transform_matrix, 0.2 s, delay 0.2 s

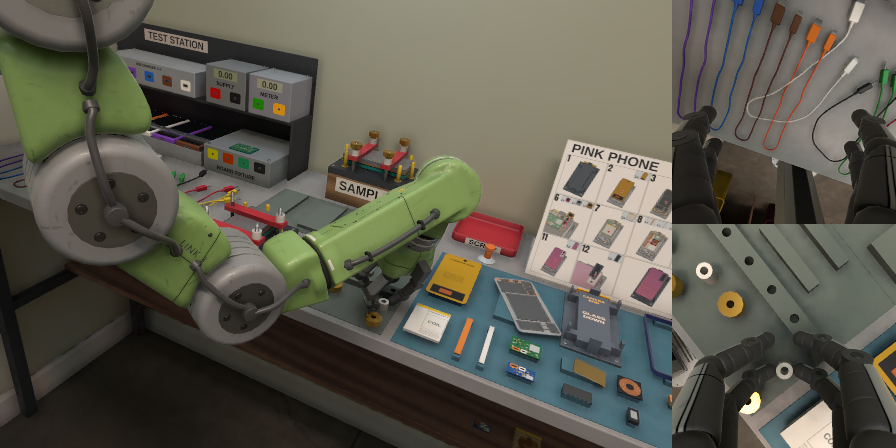R 518 -288 22, 18 33 -93, 87 -49 0, 16, tips 18 -16 146, 18 17 146, -18 17 146, -18 -16 146. L 496 479 146, 0 0 -100, 50 -87 0, 126, tips 18 74 147, 18 -74 147, -18 -74 147, -18 74 147. Base. Camera -122 -545 498, 77 43 -46, 54 -84 11
right matrix: 0.458 0.869 0.184 0.518 0.805 -0.494 0.327 -0.288 0.376 -0.002 -0.927 0.022; gripper: 0.016; thumb: 0.018 -0.016 0.146; index: 0.018 0.017 0.146; middle: -0.018 0.017 0.146; ring: -0.018 -0.016 0.146
left matrix: 0.868 0.497 -0.001 0.496 0.497 -0.868 0.000 0.479 -0.001 0.000 -1.000 0.146; gripper: 0.126; thumb: 0.018 0.074 0.147; index: 0.018 -0.074 0.147; middle: -0.018 -0.074 0.147; ring: -0.018 0.074 0.147
base: 0.000 0.000 0.000

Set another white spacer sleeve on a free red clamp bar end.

right matrix: 0.458 0.869 0.185 0.517 0.805 -0.494 0.328 -0.283 0.376 -0.002 -0.927 0.030; gripper: 0.003; thumb: 0.018 -0.008 0.146; index: 0.018 0.009 0.146; middle: -0.018 0.017 0.147; ring: -0.018 -0.016 0.147
left matrix: 0.868 0.497 -0.001 0.496 0.497 -0.868 -0.001 0.479 -0.001 0.000 -1.000 0.146
